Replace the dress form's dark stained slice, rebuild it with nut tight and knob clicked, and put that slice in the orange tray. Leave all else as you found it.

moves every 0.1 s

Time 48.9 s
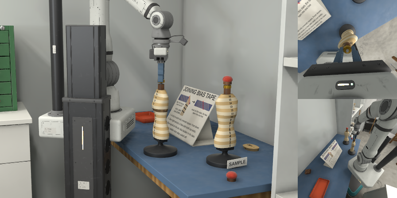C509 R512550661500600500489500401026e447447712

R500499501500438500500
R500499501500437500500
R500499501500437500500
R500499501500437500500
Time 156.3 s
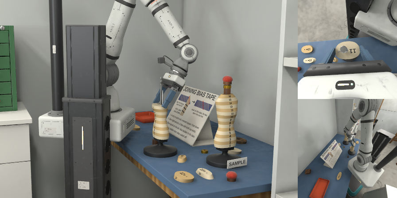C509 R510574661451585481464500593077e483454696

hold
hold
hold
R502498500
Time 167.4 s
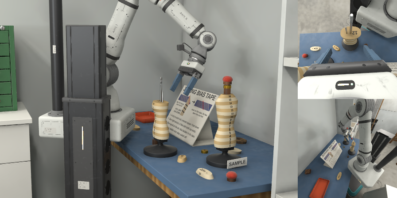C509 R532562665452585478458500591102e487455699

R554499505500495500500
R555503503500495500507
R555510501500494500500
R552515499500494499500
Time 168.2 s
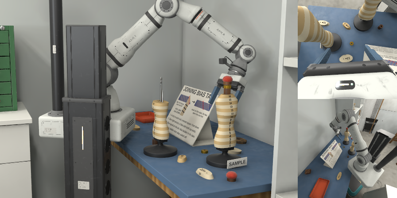C509 R572577664455585471445499583109e519476696

R526548498500495499500
R522551501500495499500
R517553504500496499500
R513552506500497499500
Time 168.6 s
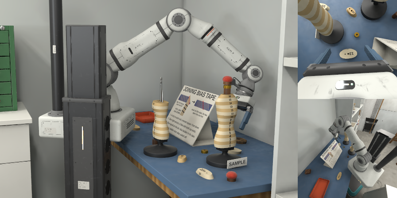C509 R580596664457585469440499580109e531490696

R509544506
R506534505
R502519502
R500507500
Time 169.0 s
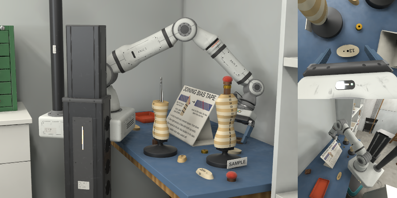C509 R583610666458585468439500579109e537500696

hold
hold
R500511500
R501522500
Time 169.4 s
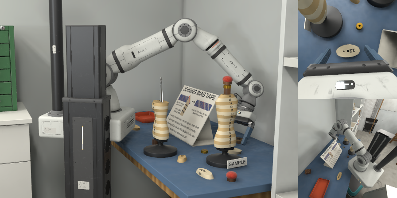C509 R583613666458585468439500579109e538500696

R501526500
R500520500
R499511500
hold
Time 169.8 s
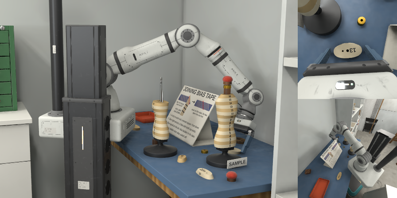C509 R583620666458585468439500579109e540506695

hold
R500499500500500500460
R500500500500500500460
R500500500500500500460
R500500500500500500460
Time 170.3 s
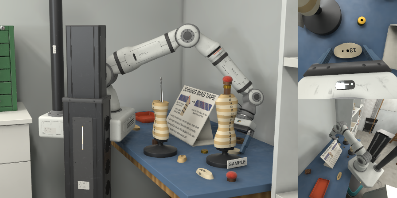C509 R583620666458585468439500579094e540506695

R500500500500500500460
R500500500500500500490
R500500500500500500490
R500500500500500500490
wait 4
R501486501
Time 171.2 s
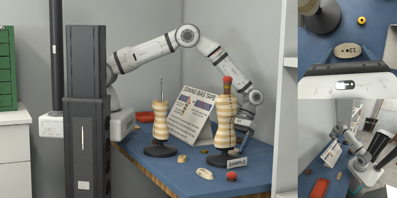C509 R583620666458585468439500579089e540506695

R502470502499501500500
R503455503500502500500
R503449504500503500500
R500446504500504500500
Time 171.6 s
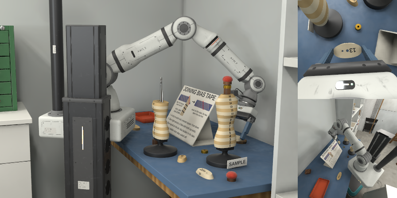C509 R584607667458585469440500580089e536497697

R494446503500505501500
R487447501500505501500
R481448499500505501500
R474451498500505500500
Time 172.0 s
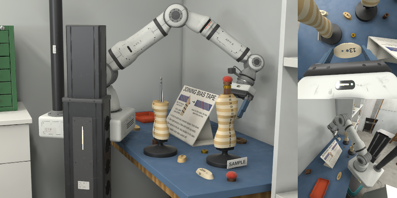C509 R580582667455585472447500585089e527484697

R469454497500505500500
R465458496500505501500
R462461496500505501500
R459464496500505501500
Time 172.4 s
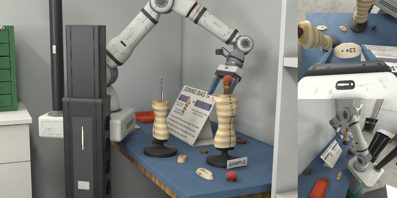C509 R566564666454585475453500588089e512470697

R456466495500505500500
R454469495500505500500
R453471494500505501500
R451474495500504501500
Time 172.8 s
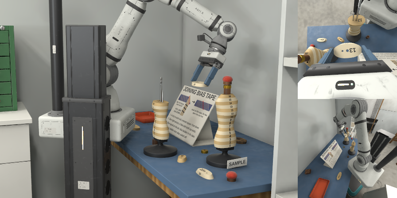C509 R547551665452585478459500591089e494458698

R450477494500504501500
R449480494500504501500
R449483494500503501500
R450488494500502500500
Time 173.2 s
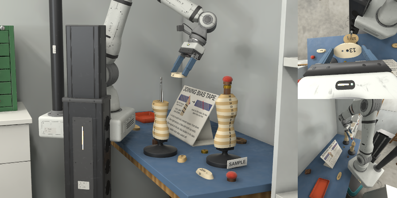C509 R526543663451585481464500593089e476451701

R453493495
R466503496
R482510498
R494512499
